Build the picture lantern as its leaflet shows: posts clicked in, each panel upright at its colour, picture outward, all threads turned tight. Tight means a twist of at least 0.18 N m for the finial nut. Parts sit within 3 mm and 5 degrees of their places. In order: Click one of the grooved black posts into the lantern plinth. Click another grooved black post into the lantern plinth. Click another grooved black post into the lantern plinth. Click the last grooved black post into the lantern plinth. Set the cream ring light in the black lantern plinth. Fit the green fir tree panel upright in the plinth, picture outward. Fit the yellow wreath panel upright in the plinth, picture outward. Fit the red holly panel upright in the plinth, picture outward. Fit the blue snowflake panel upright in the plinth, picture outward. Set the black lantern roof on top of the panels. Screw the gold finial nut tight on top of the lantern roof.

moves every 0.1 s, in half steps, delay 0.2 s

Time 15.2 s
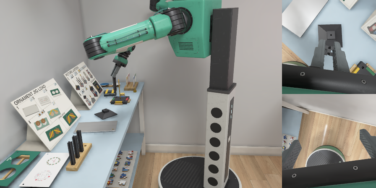C519 R616542744485594532596506528110e533484718 L454591613450584477458500591015e447535537

L521508602502528499500e499480597
L520510605502528499500
L517514602502526499500
L517518603502528499500
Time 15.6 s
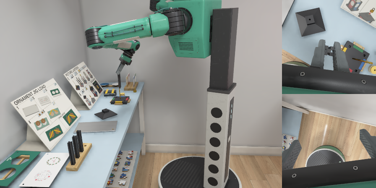C519 R616542744485594532596506528110e533484718 L459593636447584487477501597015e443525562

L515524602502528499500
L512530599502526499500
L510542593502524499500
L510552585503522501500
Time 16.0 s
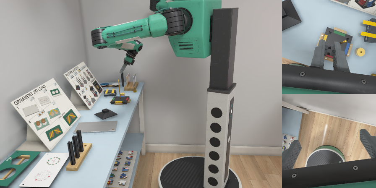C519 R616542744485594532596506528110e533484718 L462599662446584499500501600015e448528584

L508562560503516501500e528546542
L504564534502508499500
L502560512502504499500
L500548500
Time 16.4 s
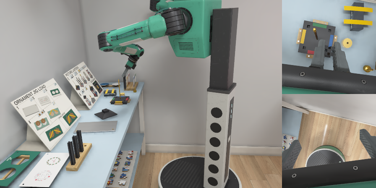C519 R616542745485594532596506528110e533484718 L464610676446584506511500599015e453534593

L501532496500500500500
L501518496
L501506497
hold
